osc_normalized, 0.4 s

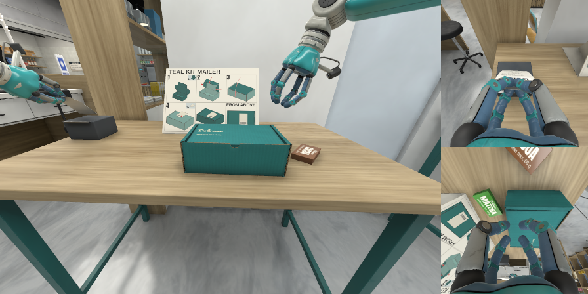R 585 -208 163, 8 35 -93, -61 76 23, 25, tips 0 -20 123, 19 0 123, 0 19 123, -19 0 123. L 720 491 164, 86 -11 -49, 26 -74 62, 1, tips 0 7 123, 8 0 123, 0 -8 123, -9 0 122. Base. Head -4 24. Camera 170 -7 212, 91 -7 -41, -7 -100 0

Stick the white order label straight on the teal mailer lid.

[0.000, 0.000, 0.000, 0.000, 0.000, 0.000, 0.60, 0.000, 0.000, 0.000, 0.000, 0.000, 0.000, 0.000, 0.000, 0.000, 0.000, 0.000, 0.000, -0.001, 0.003, 0.018, 0.000, 0.000, 0.000, 1.00, 0.000, 0.000, 0.000, 0.000, 0.000, 0.000, 0.000, 0.000, 0.000, 0.000, 0.000, 0.000, 0.000, 0.000, 0.000, 0.000, 0.000]
